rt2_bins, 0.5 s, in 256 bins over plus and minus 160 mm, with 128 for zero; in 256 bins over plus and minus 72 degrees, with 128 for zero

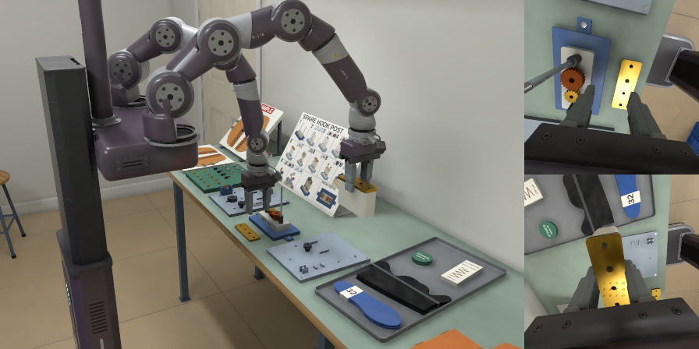R 506 -336 259, 0 1 -100, -100 -1 0, 39. L 380 -17 87, 0 0 -100, -100 -1 0, 50. Base. Camera -273 -1250 742, 44 82 -36, 88 -47 1

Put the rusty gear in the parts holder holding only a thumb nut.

0 129 128 128 128 128 128 254 173 129 130 128 128 128 130 128 128 128
